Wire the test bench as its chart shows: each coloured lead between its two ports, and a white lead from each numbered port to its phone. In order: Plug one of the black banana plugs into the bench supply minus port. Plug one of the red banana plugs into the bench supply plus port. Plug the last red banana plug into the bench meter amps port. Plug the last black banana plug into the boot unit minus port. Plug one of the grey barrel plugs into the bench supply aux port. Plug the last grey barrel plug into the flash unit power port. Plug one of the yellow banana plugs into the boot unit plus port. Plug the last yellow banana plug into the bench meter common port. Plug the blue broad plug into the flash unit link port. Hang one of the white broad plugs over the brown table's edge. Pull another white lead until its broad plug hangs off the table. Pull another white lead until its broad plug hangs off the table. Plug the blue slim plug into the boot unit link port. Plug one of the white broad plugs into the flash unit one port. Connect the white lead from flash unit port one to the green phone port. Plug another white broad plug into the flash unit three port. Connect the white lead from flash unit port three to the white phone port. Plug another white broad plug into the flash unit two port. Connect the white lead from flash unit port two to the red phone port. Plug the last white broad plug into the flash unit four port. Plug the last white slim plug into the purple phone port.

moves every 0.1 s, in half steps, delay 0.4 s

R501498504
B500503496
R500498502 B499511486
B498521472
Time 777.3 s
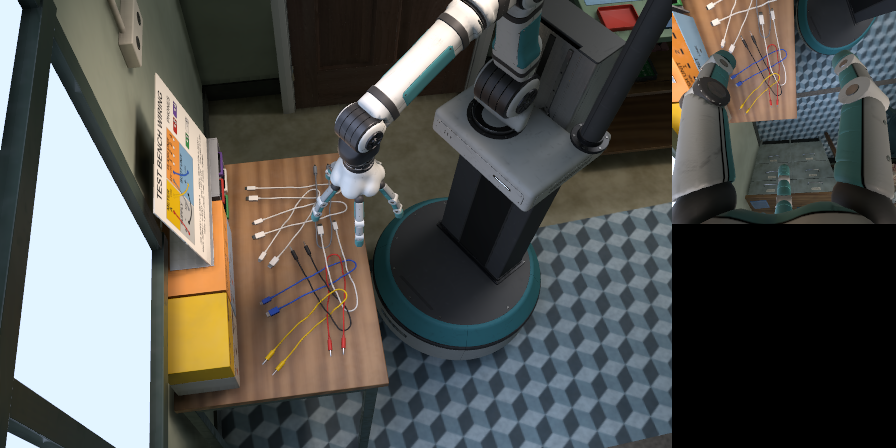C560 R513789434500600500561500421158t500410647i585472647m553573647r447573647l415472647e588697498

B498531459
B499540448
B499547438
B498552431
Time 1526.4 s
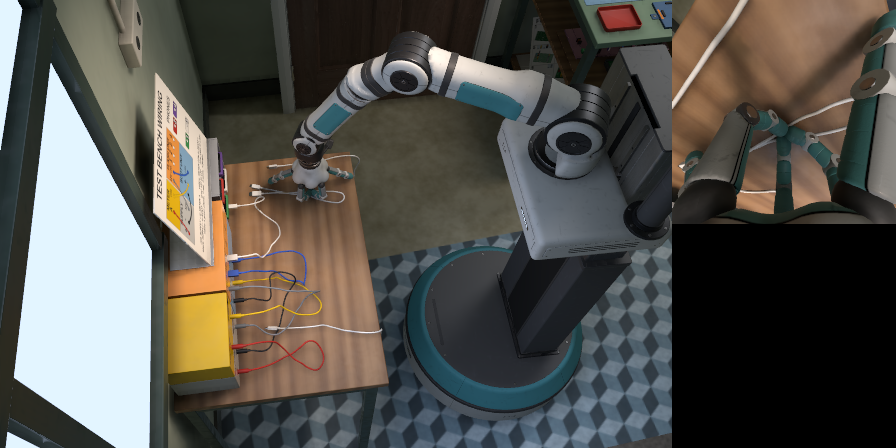C560 R486892508499600499506499400001t500494634i613463629m506506635r494508633l388464629e542745490

Ri493502506m489486488r509489490l506502505
Ri493502505l506502505
Rt500514487i494502505l506502505
Ri494502505l506502504
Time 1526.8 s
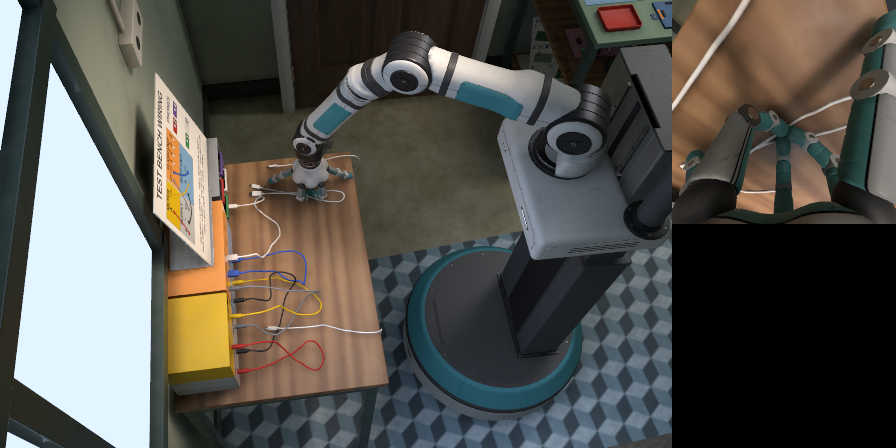C560 R486892508499600500506500400000t500495634i610464631m506507635r494506632l391465632e542745490

Ri494502504l506502504
Ri494502504l506502504
Rl507502504
Ri494502504
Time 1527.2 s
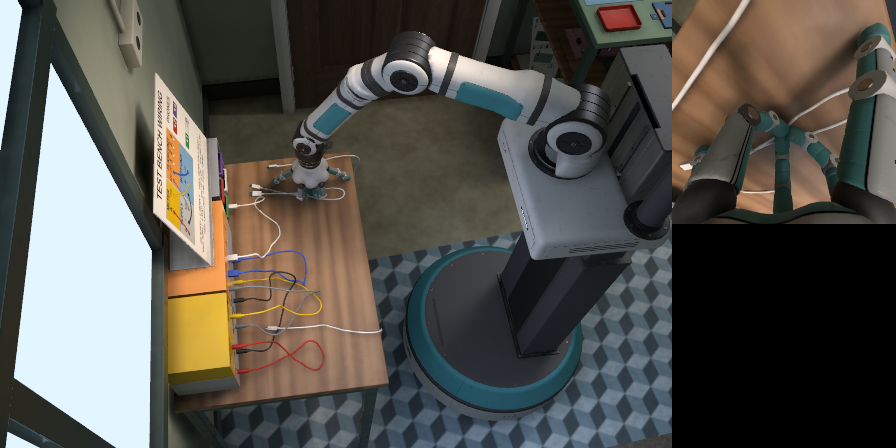C560 R486892508499600500506500400000t500495634i605466636m505506635r494504632l396466637e542745490

R504502499
R506490499i494502504l507502504
R506472499498504500500i494502504
R504440499498514500500i493502504
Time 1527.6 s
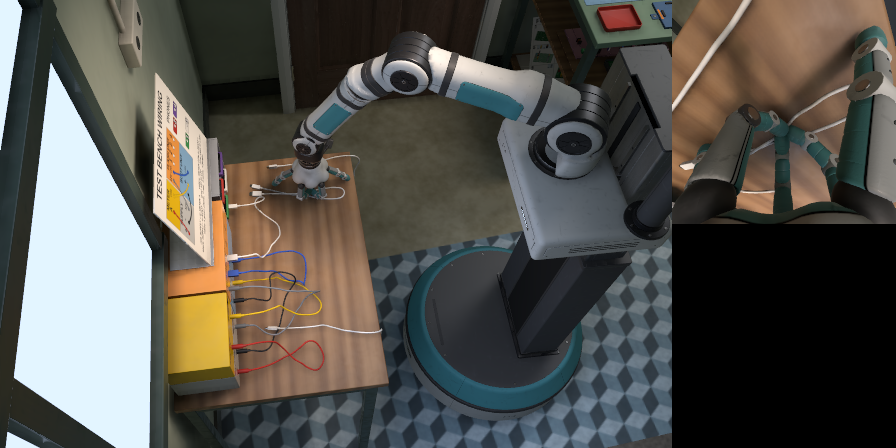C560 R486891508499600500506500400000t500495634i604466637m505506635r494504632l399467638e542745490

R506412501500524498500i494502504l504501503
R512396499500538498500i494502503l504501502
R519394496500552500500i495502502l504501503
R525406493500574500500i498501501l504501502
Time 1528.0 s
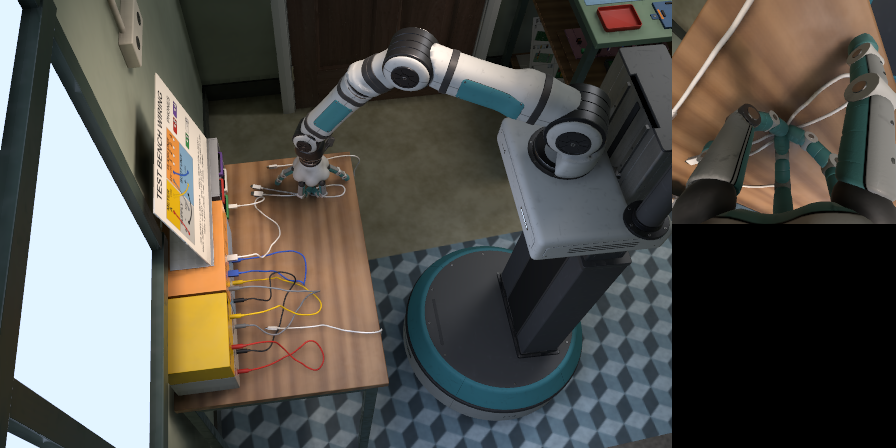C560 R486887508499600499504500400000t500495634i598468640m505506635r494504632l405469642e542742490

R533420492500590498500i497501501
R539436491498598498500
R542446489498600500500
R542458489500602500500
